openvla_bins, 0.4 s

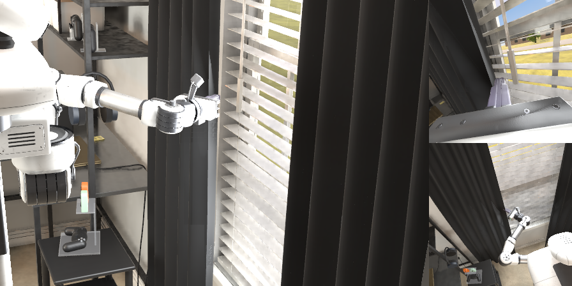R 2 -122 1776, 50 -27 82, 87 20 -46, 0. Camera 1742, 4 -94 -34

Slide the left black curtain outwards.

125 126 134 128 128 128 1
